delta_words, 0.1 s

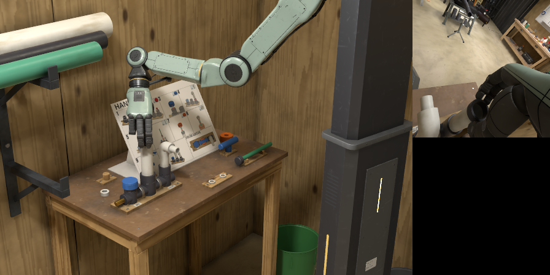R -198 812 1866, -1 100 0, 3 0 -100, 46, tips 19 23 149, 31 88 150, 8 89 150, -13 48 80. Base. Camera 1801, 0 40 92, 100 0 0

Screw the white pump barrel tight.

R right 1 up 1 ccw 3 open 1t500500500i500500500m500500500r500500500 B500500500
